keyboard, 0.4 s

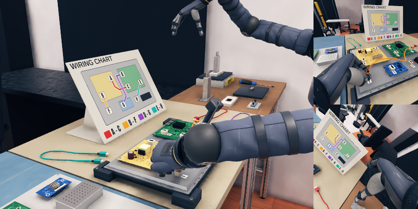R 130 84 1247, 0 100 0, -96 0 28, 96, tips 15 -12 123, 21 106 124, 4 106 125, -13 107 122, -28 104 102. L 50 359 625, 27 79 55, 86 5 -50, 0, tips 18 -37 124, 16 -59 125, 6 -45 62, -10 -43 55, -22 -42 51. Camera 425, 0 31 95, 100 0 0

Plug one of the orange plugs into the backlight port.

L> r4 thumb 2 0 0
